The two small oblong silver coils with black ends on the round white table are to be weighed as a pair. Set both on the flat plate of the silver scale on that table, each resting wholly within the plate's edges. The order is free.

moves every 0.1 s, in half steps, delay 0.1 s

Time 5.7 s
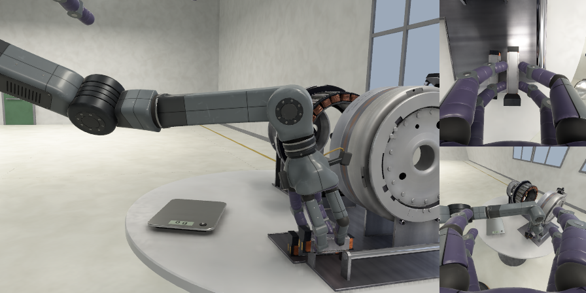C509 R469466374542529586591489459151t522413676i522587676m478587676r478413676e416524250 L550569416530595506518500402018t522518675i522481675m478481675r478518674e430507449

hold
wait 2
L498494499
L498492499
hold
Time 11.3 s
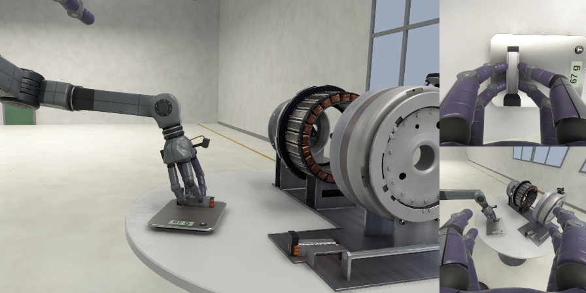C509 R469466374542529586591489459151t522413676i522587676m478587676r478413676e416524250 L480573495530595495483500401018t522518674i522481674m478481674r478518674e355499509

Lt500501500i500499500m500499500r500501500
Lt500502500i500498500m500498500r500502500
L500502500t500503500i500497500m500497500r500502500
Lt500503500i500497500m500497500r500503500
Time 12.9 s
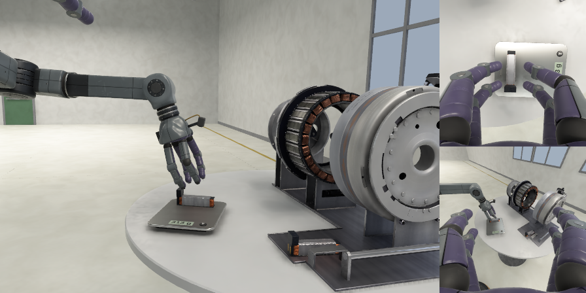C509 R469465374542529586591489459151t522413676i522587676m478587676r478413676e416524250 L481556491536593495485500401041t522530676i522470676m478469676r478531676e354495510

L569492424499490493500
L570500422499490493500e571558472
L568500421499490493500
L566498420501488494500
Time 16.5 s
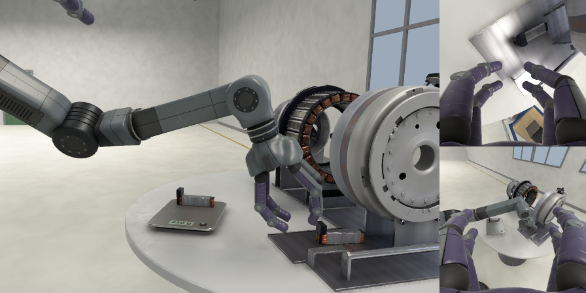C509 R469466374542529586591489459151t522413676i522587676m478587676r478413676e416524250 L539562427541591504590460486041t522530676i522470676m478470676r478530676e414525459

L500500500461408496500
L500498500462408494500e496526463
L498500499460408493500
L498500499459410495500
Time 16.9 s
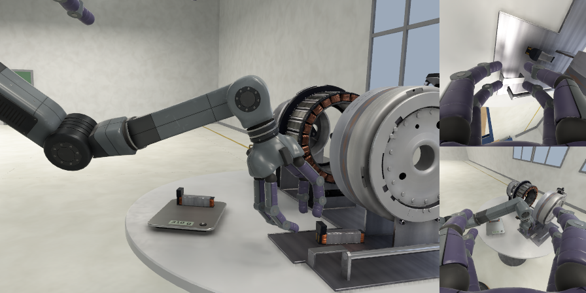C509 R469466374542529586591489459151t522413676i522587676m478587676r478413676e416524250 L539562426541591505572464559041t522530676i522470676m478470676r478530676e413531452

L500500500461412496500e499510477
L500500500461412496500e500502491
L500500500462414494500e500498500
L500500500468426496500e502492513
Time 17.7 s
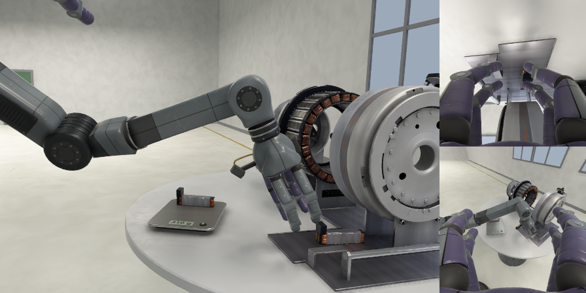C509 R469466374542529586591489459151t522413676i522587676m478587676r478413676e416524250 L541561429541591506487499599041t522530676i522470676m478470676r478530676e415526455

L554498554498502499500e532438537
L550502554e527442529
L536506541499502497500e520458518
L521506524e509474512
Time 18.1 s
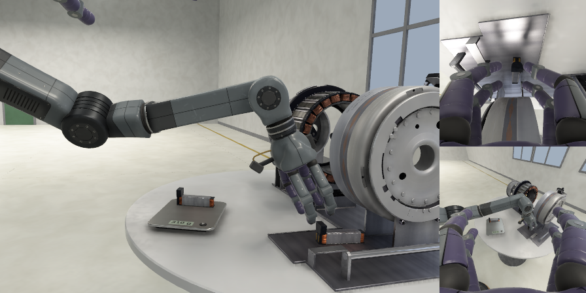C509 R470466374542529586591489459151t522413676i522587676m478587676r478413676e416524250 L552561440542591505488500599041t522530676i522470676m478470676r478530676e421514461

Le504486509
L502500501
hold
hold
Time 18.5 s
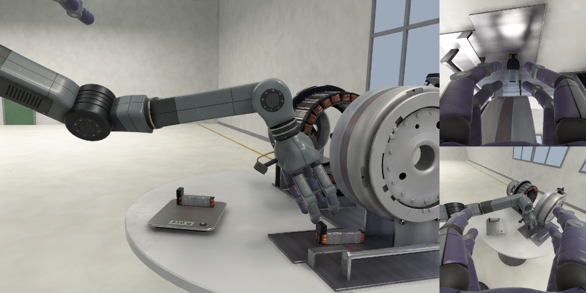C509 R469466374542529586591489459151t522413676i522587676m478587676r478413676e416524250 L553562441543590505488500599041t522530676i522470676m478470676r478530676e422512462

L510514503500500509500
L519530504498500520500
L521536500497502521500
L519536499499502513500
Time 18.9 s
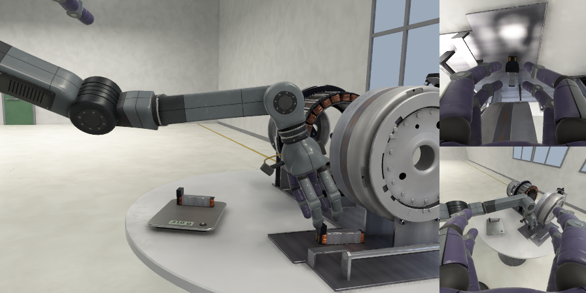C509 R469466374542529586591489459151t522413676i522587676m478587676r478413676e416524250 L556567441532595503489501599041t522530676i522470676m478470676r478530676e429505454

L518534501e524464470
L517528503
L513522505
L509518500
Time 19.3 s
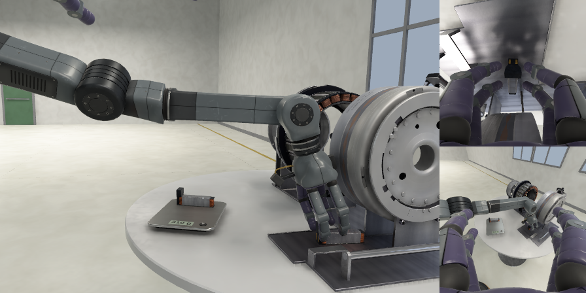C509 R469466374542529586591489459151t522413676i522587676m478587676r478413676e416524250 L559574441530595503489500599041t522530676i522470676m478470676r478530676e434498446

L508512502
L506508501
L503506502
hold
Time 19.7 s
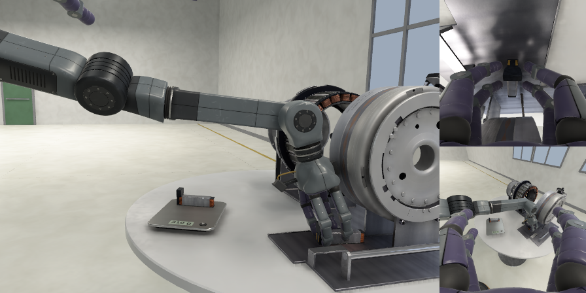C509 R470466374542529586591490459151t522413676i522587676m478587676r478413676e416524250 L561576442530595503489500599041t522530676i522470676m478470676r478530676e436495444

hold
hold
hold
L501500498t500495500i500504500m500506500r500494500
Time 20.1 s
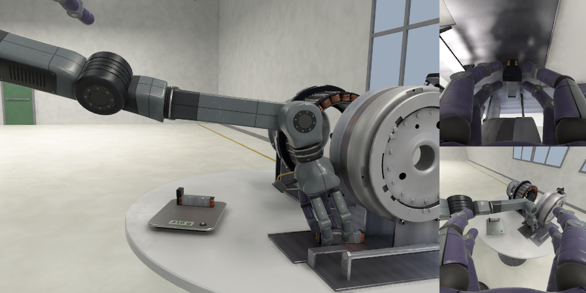C509 R469466374542529586591489459151t522413676i522587676m478587676r478413676e416524250 L561576442530595503489500599041t522530676i522470676m478470676r478530676e436495444

Lt500488500i500511500m500513500r500487500
Lt500488500i500511500m500513499r500487499
Lt500493500i500512500m500506499r500493499
Lt500501500i500501500r500499500
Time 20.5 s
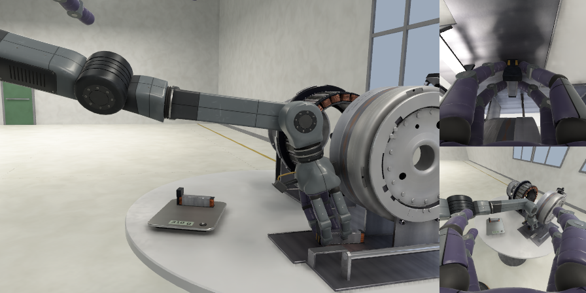C509 R469466374542529586591489459151t522413676i522587676m478587676r478413676e416524250 L561576442530595503489500599021t522519676i522479676m478480676r478520676e436495443

Lt500488495i500516493m500519493r500482493
Lt500476488i500531484m500534483r500466483
Lt500468483i500541476m500543475r500456474
Lt500470484i500540477m500542476r500458475
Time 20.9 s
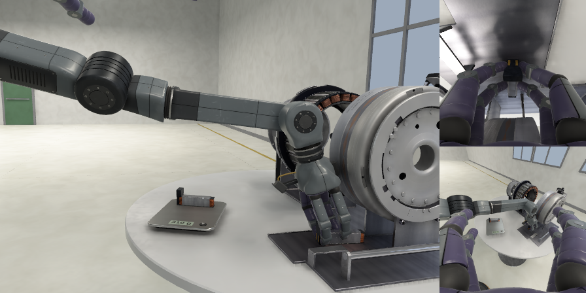C509 R469466374542529586591490459151t522413676i522587676m478587676r478413676e416524250 L561576442530595503489500599017t522517675i522481675m478482675r478518675e436495443

Lr500458476
Lt500471485
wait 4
L500496500
L500494500
hold
hold
hold
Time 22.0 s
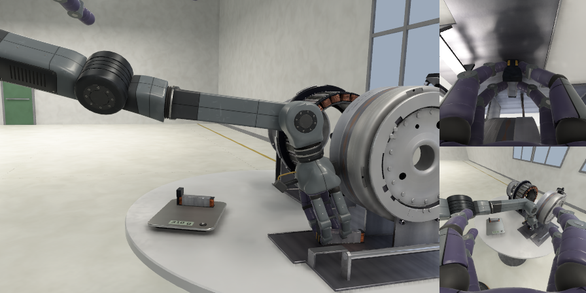C509 R470466374542529586591490459151t522413676i522587676m478587676r478413676e416524250 L561576442530595503489500599017t522517675i522481675m478482675r478518675e436495443

L500494500501500498500
L494486499500500496500
L485476498499500493500e468542560
L471464498500500491500e462536579
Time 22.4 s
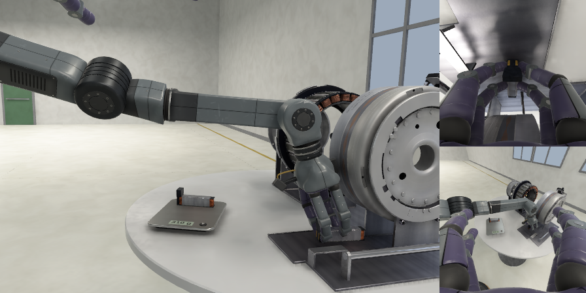C509 R470466374542529586591490460151t522413676i522587676m478587676r478413676e415524250 L560573441533594504489500599017t522517675i522481675m478482675r478518675e432500450

L460454493501500494500e460524578
L448446494500502496500e455516578
L436438498499506495500e449510586
L428442514499508495500
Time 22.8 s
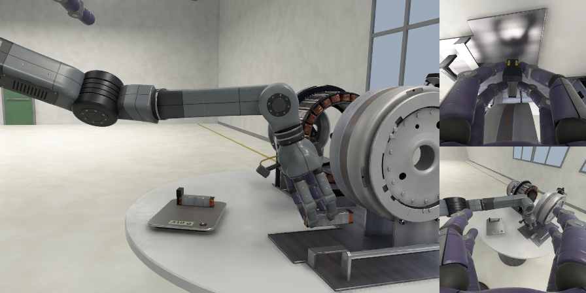C509 R470466374542529586591490460151t522413676i522587676m478587676r478413676e416524250 L549562441538592504491500600017t522517675i522481675m478482675r478518675e422505468

L424462544499508497500
L423480567499510497500
L414494566499512497500
L407498555498512499500
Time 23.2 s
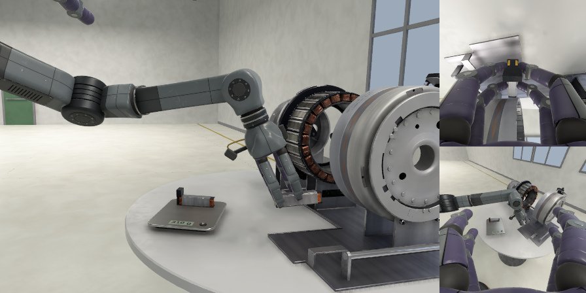C509 R469466374542529586591490460151t522413676i522587676m478587676r478413676e416524250 L532557452542591501498500600017t522517675i522481675m478482675r478518675e405507487

L403498546498512499500
L402496543500512500500
L401496540499512502500
L401496540499512502500
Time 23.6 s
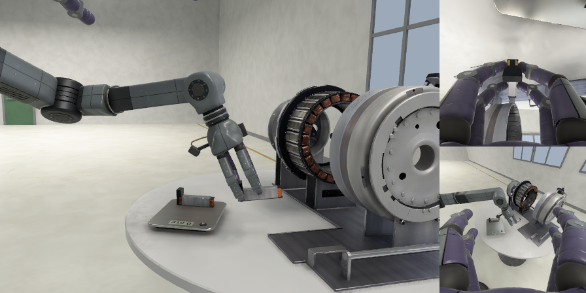C509 R469466374542529586591490460151t522413676i522587676m478587676r478413676e416524250 L510557461542591497507500600017t522517675i522481675m478482675r478518675e384506500

L400498542500510504500
L400498542500510504500
L401496540500510504500
L404504540501508507500
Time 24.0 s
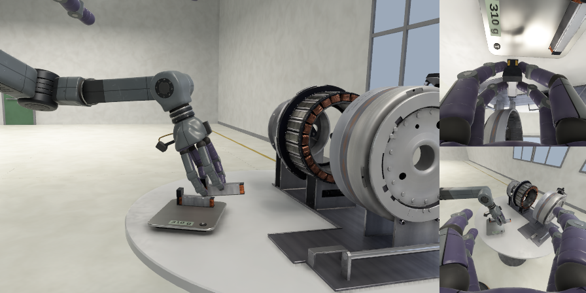C509 R469466374542529586591490460151t522413676i522587676m478587676r478413676e416524250 L488557469539592494515500599017t522517675i522481675m478482675r478518675e362497509

L412522537501508507500
L428538530501506507500
L450544522501502507500
L474536513500500509500
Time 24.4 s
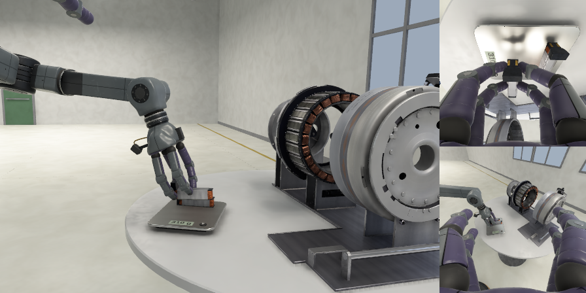C509 R469466374542529586591489460151t522413676i522587676m478587676r478413676e416524250 L472564475535594494519500598017t522517675i522481675m478482675r478518675e349487512

L490518506501500510500
L499502502501500507500
L500498500501500503500
hold
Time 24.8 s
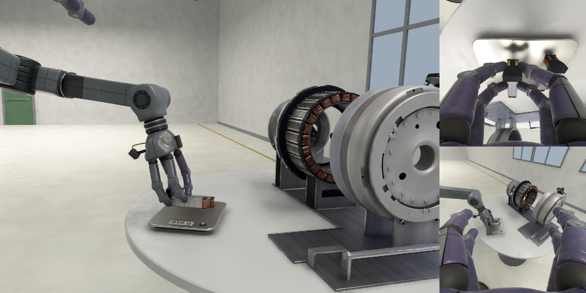C509 R470466374542529586591490459151t522413676i522587676m478587676r478413676e416524250 L471567476530595494519501598017t522517675i522481675m478482675r478518675e351489511

hold
hold
hold
hold
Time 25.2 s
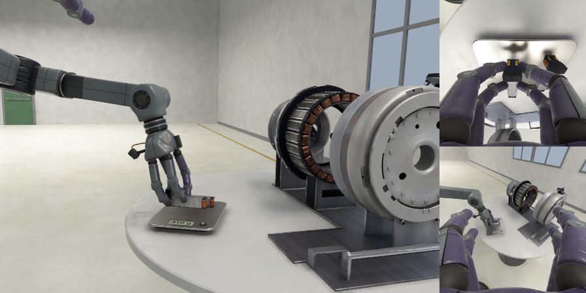C509 R469466374542529586591489460151t522413676i522587676m478587676r478413676e416524250 L470567476530595494519500598017t522517675i522481675m478482675r478518675e351489511

hold
L500500500
hold
L498498499
hold
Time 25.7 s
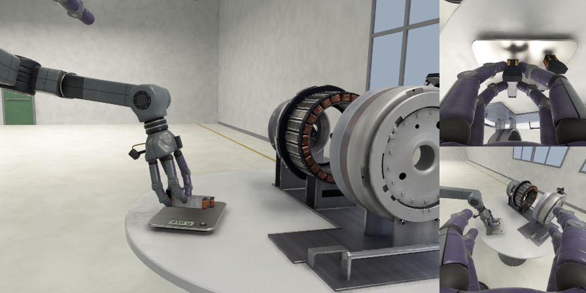C509 R469466374542529586591489459151t522413676i522587676m478587676r478413676e416524250 L471567476530595494519500598017t522517675i522481675m478482675r478518675e351489511

hold
L503508499
L505520499
L504524498
L502518497
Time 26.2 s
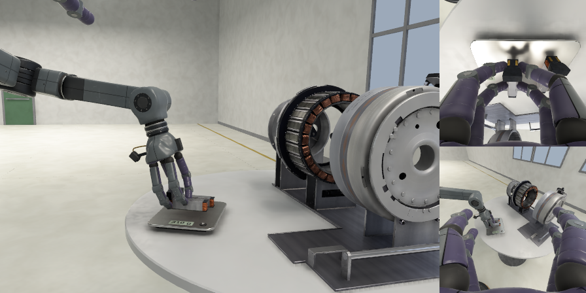C509 R469466374542529586591489459151t522413676i522587676m478587676r478413676e416524250 L471571476530595494519501598017t522517675i522481675m478482675r478518675e352491511

L501512498
L500506500
L498502499
hold
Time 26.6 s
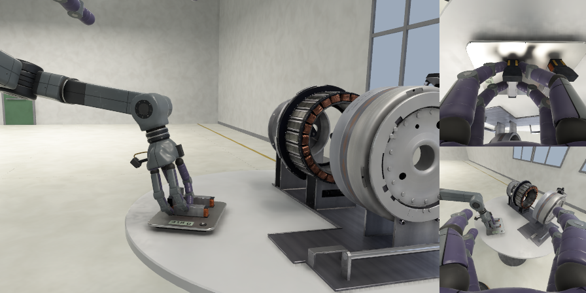C509 R469466374542529586591489459151t522413676i522587676m478587676r478413676e416524250 L472573476530595494519500598017t522517675i522481675m478482675r478518675e352492511

hold
hold
L500498500
hold
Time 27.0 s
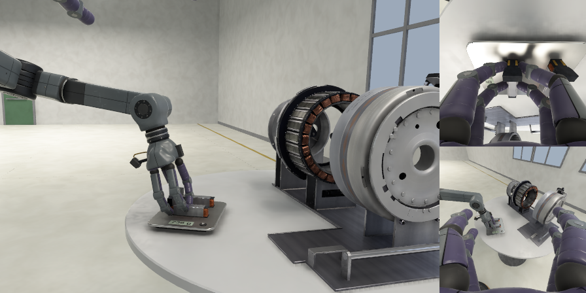C509 R469466374542529586591489459151t522413676i522587676m478587676r478413676e416524250 L472573476530595494519500598017t522517675i522481675m478482675r478518675e352492511

Li500541477
hold
L500500500t500479491i500530486m500531486r500470486
Lt500494498i500509497m500510497r500490497
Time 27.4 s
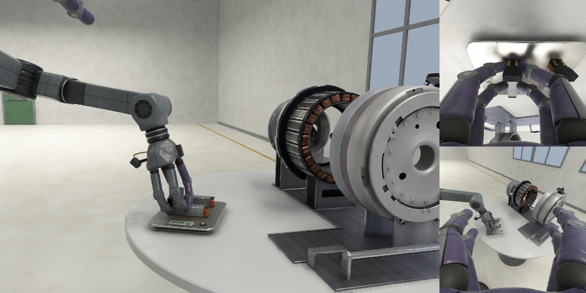C509 R469466374542529586591489459151t522413676i522587676m478587676r478413676e416524250 L472573476530595494519500598017t522517675i522481675m478482675r478518675e352492511

Lt500501500i500499500m500499500r500501500
Lt500502500i500498500m500498500r500502500
Lt500503500i500497500m500497500r500503500
Lt500504500i500496500m500496500r500504500
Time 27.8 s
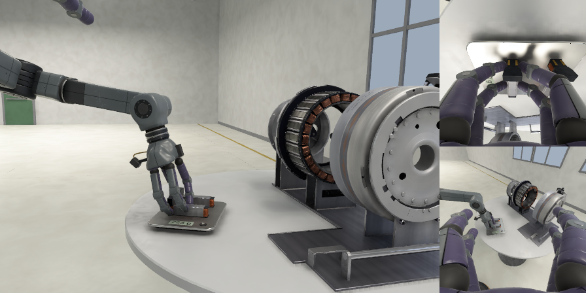C509 R469466374542529586591489459151t522413676i522587676m478587676r478413676e416524250 L472573476530595494519500598023t522520675i522479675m478479676r478521676e352492511

Lt500507500i500494500m500494500r500506500
Lt500508500i500493500
Lt500507501i500494501m500497500
Li500495501
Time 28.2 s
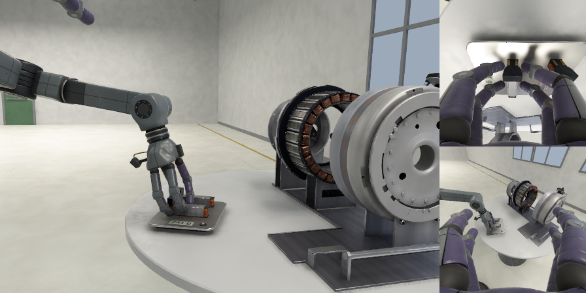C509 R469466374542529586591489459151t522413676i522587676m478587676r478413676e416524250 L472573476530595494519500598036t522527675i522473675m478474676r478526676e352492511

L500498500t500503501i500497501
L495486501t500496499i500506499m500506498r500494498
L487470502t500490497i500514496m500513496r500487496
L482452503t500485495i500521493m500519493r500481493
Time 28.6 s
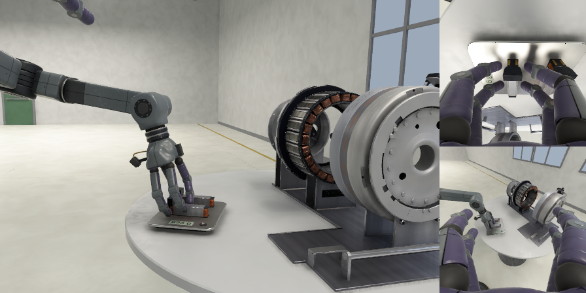C509 R469466374542529586591489459151t522413676i522587676m478587676r478413676e416524250 L471571476530595494519500598036t522528675i522473676m478476675r478524675e351490511

L477436503t500502501i500497501m500495502r500506502
L472422505499500497500i500493502r500512504
L467416506498500492500t500505502i500492502
L464418507497502489500m500494501
